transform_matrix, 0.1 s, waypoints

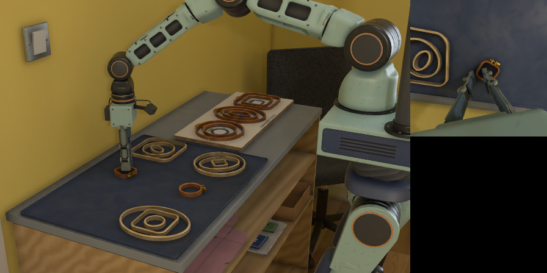R 656 105 30, 0 0 -100, -42 91 0, 22. Base. Camera -181 1296 693, 41 -83 -38, -90 -44 0
matrix: -0.907 -0.421 0.003 0.656 -0.421 0.907 0.001 0.105 -0.003 0.000 -1.000 0.030; gripper: 0.022
base: 0.000 0.000 0.000

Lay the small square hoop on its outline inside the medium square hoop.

matrix: -0.912 -0.410 0.006 0.656 -0.410 0.912 0.007 0.105 -0.009 0.004 -1.000 0.030; gripper: 0.000
